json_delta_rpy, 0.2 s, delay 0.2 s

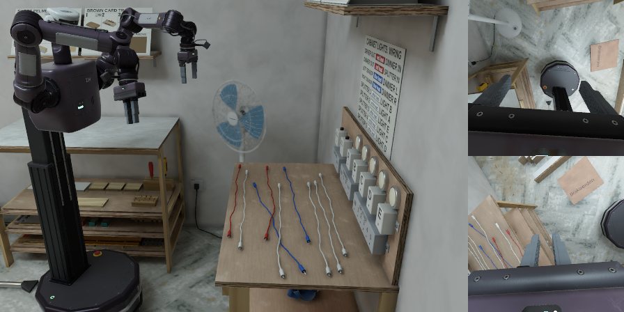R 522 -265 1233, 19 -29 -94, -94 23 -26, 20. L 527 229 1286, 0 0 -100, 0 -100 0, 110. Base. Camera 1241 -1434 1622, -27 89 -37, 96 29 -1

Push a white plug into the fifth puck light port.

{"right": {"position": {"x": -2.6, "y": -6.6, "z": -5.9}, "rotation": {"roll": -3.2, "pitch": 0.6, "yaw": 11.3}}, "left": {"position": {"x": 0.2, "y": -0.5, "z": 0.0}}}
